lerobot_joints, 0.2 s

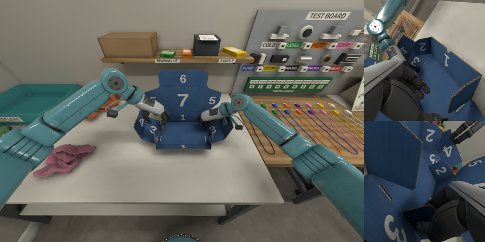R joints 66 28 -51 73 81 -60 -68, 634 -121 828, 36 6 -93, 4 100 8, 0, tips 13 43 122, 21 55 124, 4 56 124. L joints 77 34 -55 95 82 -78 -41, 551 109 925, 22 7 -97, -3 100 6, 39, tips 16 -19 125, 21 -74 126, 4 -73 126. Torso joints 229. Base. Head 0 44. Camera 180 0 1287, 72 0 -69, 0 -100 0
{"right_j1.pos": 66.1, "right_j2.pos": 28.0, "right_j3.pos": -50.8, "right_j4.pos": 72.8, "right_j5.pos": 81.4, "right_j6.pos": -60.4, "right_j7.pos": -68.0, "right_grip.pos": 0, "right_thumb_x.pos": 13.5, "right_thumb_y.pos": 43.2, "right_thumb_z.pos": 122.2, "right_index_x.pos": 21.5, "right_index_y.pos": 54.8, "right_index_z.pos": 124.1, "right_middle_x.pos": 4.0, "right_middle_y.pos": 55.7, "right_middle_z.pos": 123.5, "left_j1.pos": 76.9, "left_j2.pos": 33.9, "left_j3.pos": -55.3, "left_j4.pos": 95.0, "left_j5.pos": 81.9, "left_j6.pos": -77.6, "left_j7.pos": -40.9, "left_grip.pos": 41, "left_thumb_x.pos": 15.6, "left_thumb_y.pos": -19.2, "left_thumb_z.pos": 124.7, "left_index_x.pos": 20.9, "left_index_y.pos": -73.6, "left_index_z.pos": 125.8, "left_middle_x.pos": 4.3, "left_middle_y.pos": -73.1, "left_middle_z.pos": 125.6, "t1.pos": 229.4, "forward.pos": 0.0, "left.pos": 0.0, "turn_left.pos": 0.0, "pan.pos": 0.0, "tilt.pos": 44.0}

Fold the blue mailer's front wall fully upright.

{"right_j1.pos": 65.7, "right_j2.pos": 27.1, "right_j3.pos": -51.3, "right_j4.pos": 70.5, "right_j5.pos": 81.3, "right_j6.pos": -60.3, "right_j7.pos": -69.5, "right_grip.pos": 0, "right_thumb_x.pos": 18.0, "right_thumb_y.pos": 62.3, "right_thumb_z.pos": 114.0, "right_index_x.pos": 19.8, "right_index_y.pos": 41.9, "right_index_z.pos": 118.1, "right_middle_x.pos": 4.7, "right_middle_y.pos": 49.6, "right_middle_z.pos": 121.4, "left_j1.pos": 76.3, "left_j2.pos": 35.4, "left_j3.pos": -55.4, "left_j4.pos": 98.6, "left_j5.pos": 82.0, "left_j6.pos": -78.9, "left_j7.pos": -37.8, "left_grip.pos": 32, "left_thumb_x.pos": 14.6, "left_thumb_y.pos": -24.2, "left_thumb_z.pos": 124.7, "left_index_x.pos": 20.9, "left_index_y.pos": -68.6, "left_index_z.pos": 125.8, "left_middle_x.pos": 4.3, "left_middle_y.pos": -69.1, "left_middle_z.pos": 125.6, "t1.pos": 228.7, "forward.pos": 0.0, "left.pos": 0.1, "turn_left.pos": 0.0, "pan.pos": 0.1, "tilt.pos": 44.0}
